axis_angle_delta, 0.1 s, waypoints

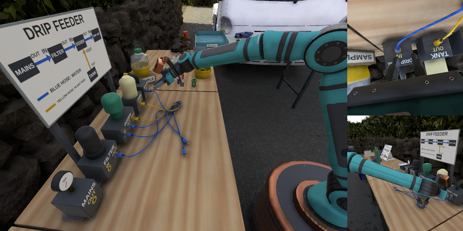R 891 -513 868, 82 6 -57, -7 100 0, 30. Camera 760 292 1308, 3 -77 -64, -100 -1 -4

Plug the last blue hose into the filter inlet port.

position: -3.1 5.8 1.3; rotation: 0.00 0.01 1.00 15.4
